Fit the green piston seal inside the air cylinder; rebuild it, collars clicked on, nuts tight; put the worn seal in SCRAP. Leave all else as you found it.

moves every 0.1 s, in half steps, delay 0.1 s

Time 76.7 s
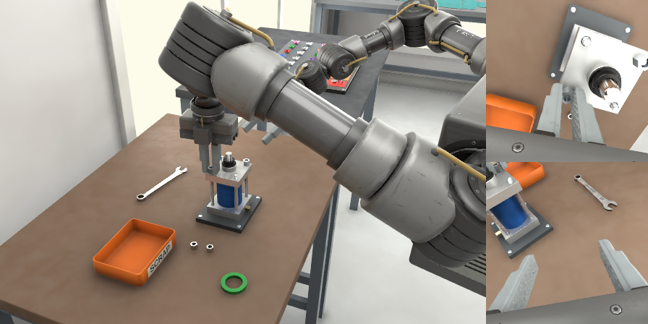C531 R504639510430550449441500581070e612579553 L480633460500600500598500479012e484547401

L498498501500382500500e502496499
L498498501501382502500e501496497
L498498501501384502500e502494499
L498498501500384500500
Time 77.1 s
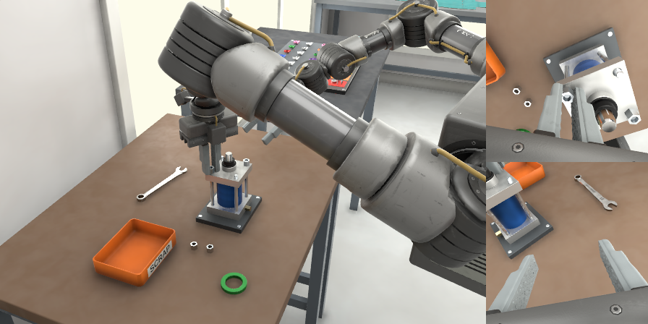C531 R504639510430550449441500581070e612579553 L480633460500600500581500558012e484547401

L498498501500382500500e502498499
L498498501500382500500
L498498501501382502500e504494501
L498498501501384502500e503496501
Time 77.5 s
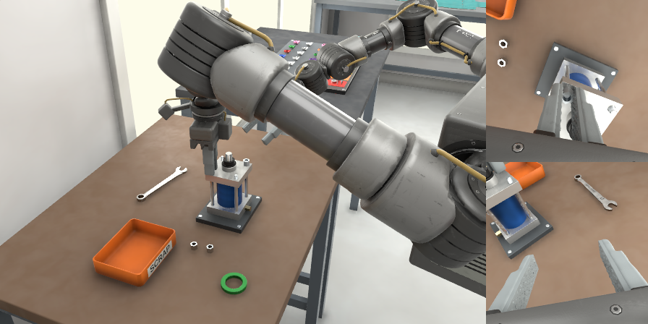C531 R504639510430550449441500581070e612579553 L480633460501600500522500597012e484547400

L498498501500384500500e505492502
L498498501500382500500
L498498501500382500500e501498502
L498498501500382500500e503494503
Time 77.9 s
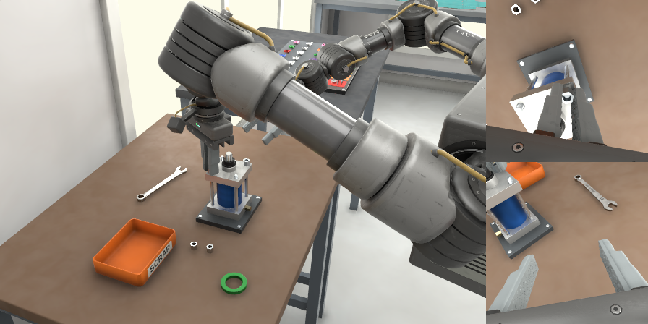C531 R504639510430550449441500581070e612579553 L480633460500600500436500576012e484547400

L498498501498384501500e505494502
L498498501498382501500e501500504
L498498501500384500500e503496503
L498498501500388500500e503496501
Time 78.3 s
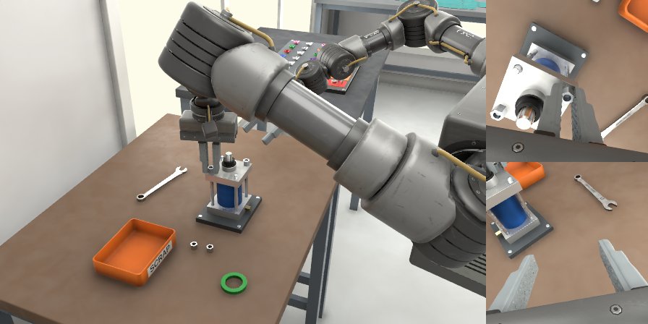C531 R504639510430550449441500581070e612579553 L480633460500600500400500504012e484547401

L498500501500402500500
L498500501500440500500
L498500501500476500500
hold
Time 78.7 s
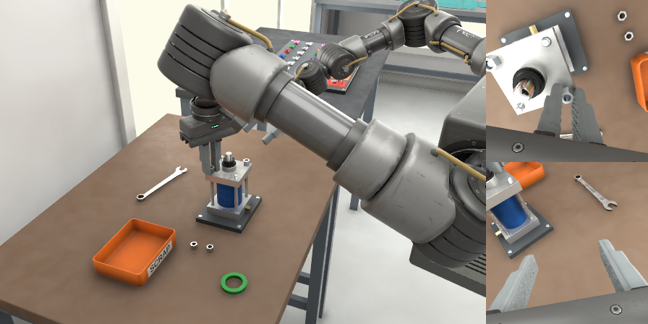C531 R504639510430550449441500581070e612579553 L480633460500600500418500442012e484548401

hold
L498500501501508502510
L498500501501520502509
L498500501500550500500
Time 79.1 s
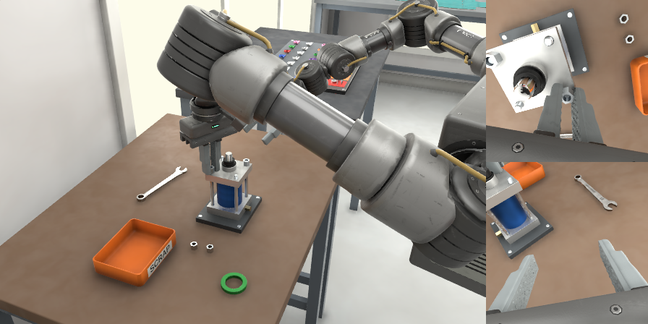C531 R504639510430550449441500581070e612579553 L480633460500600500419500441012e483548400

L500500500500582500500e512480504
L502498499500606500500
L502498499500620500500
L500500500500624500500e517476505
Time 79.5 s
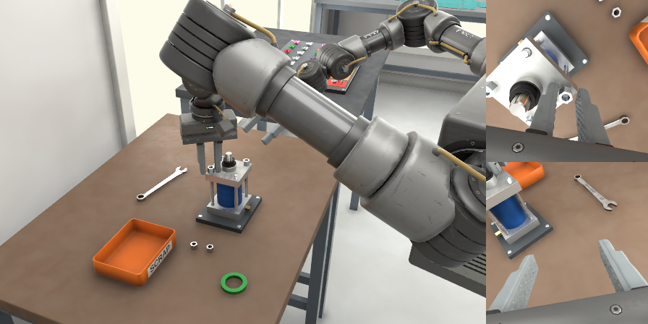C531 R504639510430550449441500581070e612579553 L479633460500600500402500478021e485545401

L500500500500626500500
L500498500500626500500e507488502
L502498499500626500500e497502499
L500500500500626500500
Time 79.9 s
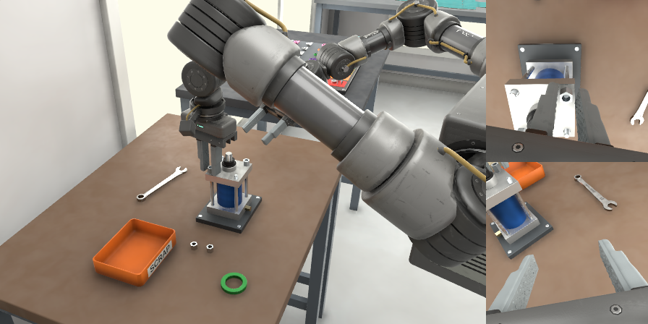C531 R504639510430550449441500581070e612579553 L480632460500600500428500569021e488541402

L499500498500626500500e502498499
L500498500500626500500
L500500500500626500500e497504497
L500500500500626500500
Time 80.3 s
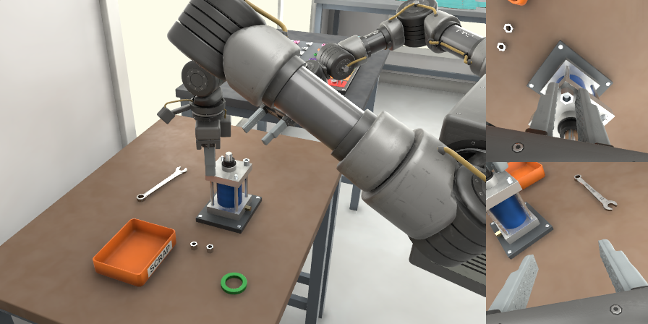C531 R504639510430550449441500581070e612579553 L479632460500600500508500600021e488540402

L499502498500626500500e495506498
L500500500502628499500e497502497
L500500500502626499500e497502497
L500498500500626500500e500500500
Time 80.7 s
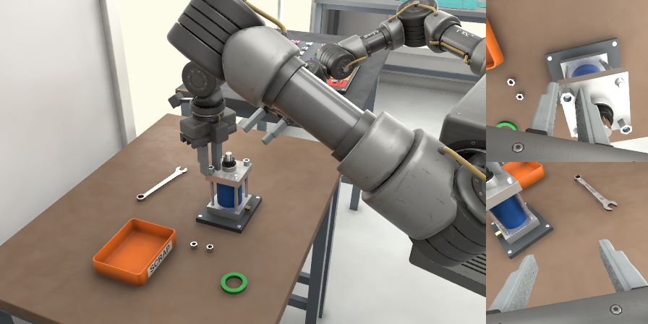C531 R504639510430550449441500581070e612579553 L479633460500600500583500556021e488541401

L500498500500626500500
L500500500500626500500e501500502
L500500500500626500500
L500500500500626500500e497504499
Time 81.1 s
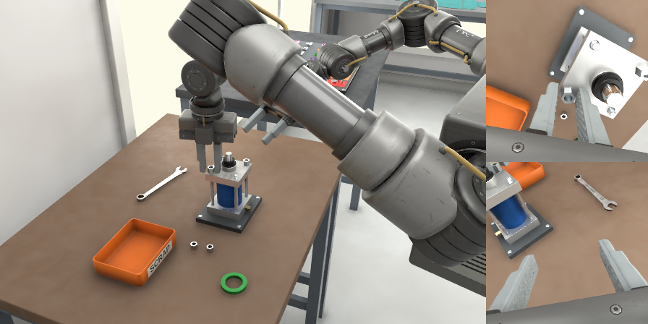C531 R504639510430550449441500581070e612579553 L479632460500600500598500483021e488540402

L500498500500624500500
L502500499500620500500e496506499
L502500499500606500500
L499500498500566500500
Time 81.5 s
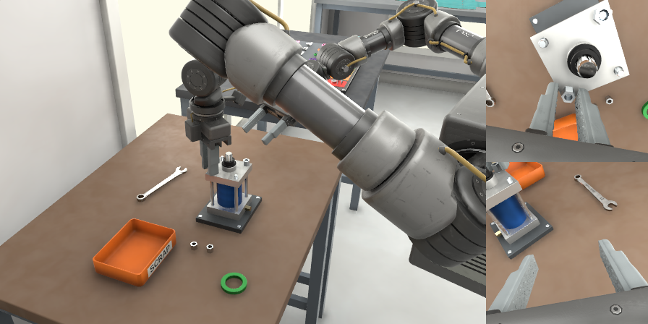C531 R504639510430550449441500581070e612579553 L479632461500600500540500408021e488540402

L500498500500526500500
L500500500
hold
hold
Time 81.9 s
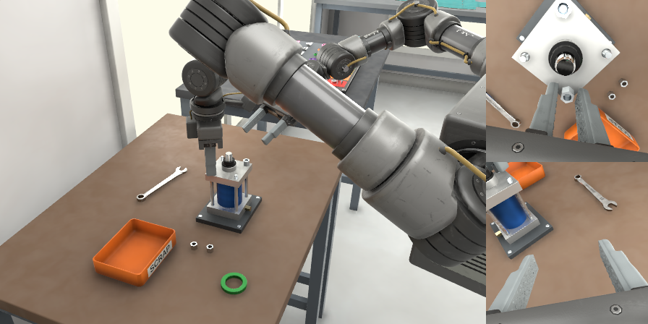C531 R504639510430550449441500581070e612579553 L480632460500600500511500401021e489540402

L500500500500500500479
hold
hold
hold
hold
